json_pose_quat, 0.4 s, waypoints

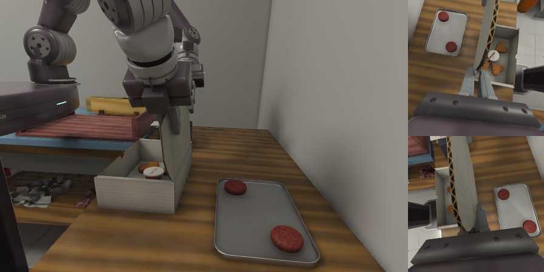R 483 -92 173, 7 57 -82, 100 0 8, 7. L 482 102 171, 8 -57 -82, -100 -1 -9, 14. Base. Camera 567 -494 284, -5 95 -30, 100 7 4
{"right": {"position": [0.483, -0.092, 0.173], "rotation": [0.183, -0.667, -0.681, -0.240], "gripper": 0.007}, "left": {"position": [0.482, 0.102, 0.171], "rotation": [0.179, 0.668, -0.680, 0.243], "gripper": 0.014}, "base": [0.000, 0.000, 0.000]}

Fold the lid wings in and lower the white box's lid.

{"right": {"position": [0.482, -0.082, 0.172], "rotation": [0.186, -0.662, -0.686, -0.238], "gripper": 0.005}, "left": {"position": [0.483, 0.093, 0.169], "rotation": [0.181, 0.670, -0.679, 0.240], "gripper": 0.046}}
